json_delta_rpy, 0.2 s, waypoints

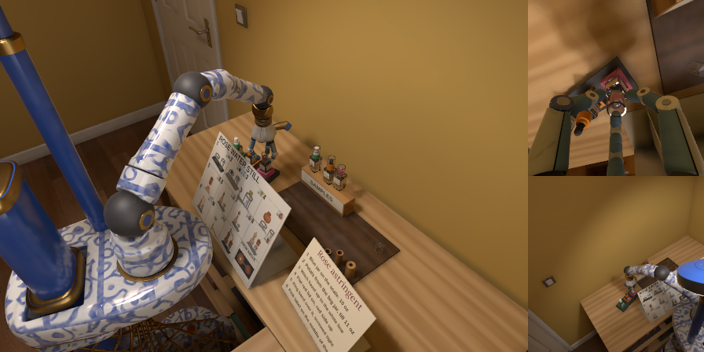R 499 380 108, 0 1 -100, -56 -83 -1, 35, tips 0 -26 146, 22 13 146, -23 12 146. Base. Camera 217 -645 978, 19 71 -68, 96 -29 -4

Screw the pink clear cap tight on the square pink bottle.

{"arm": {"position": {"x": 0.0, "y": 0.0, "z": 2.0}, "rotation": {"roll": 0.0, "pitch": 0.0, "yaw": 6.5}, "thumb": {"thumb_x": 0.0, "thumb_y": -0.1, "thumb_z": 0.0}, "index": {"index_x": 1.0, "index_y": 0.0, "index_z": 0.0}, "middle": {"middle_x": -0.4, "middle_y": 0.4, "middle_z": -0.1}}, "base": {"forward": 0.0, "left": 0.1, "turn_left": 0.0}}
